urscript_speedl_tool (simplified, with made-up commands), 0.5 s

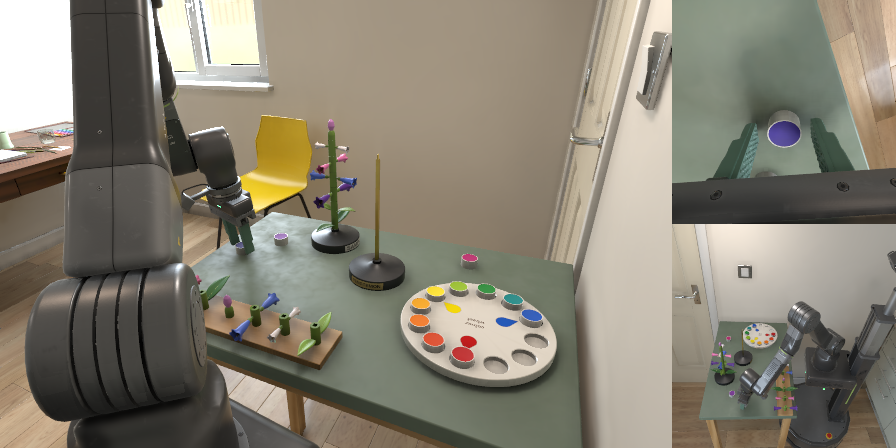R -225 434 825, 10 99 10, -70 0 72, 50. Base. Camera 1258, -1 43 90, 100 3 0

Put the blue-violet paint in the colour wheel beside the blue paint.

speedl(in_tool([-0.003, -0.002, -0.010, 0.01, 0.00, 0.00]), a=5)
rq_move(190)
set_base([0.000, 0.000, 0.000])
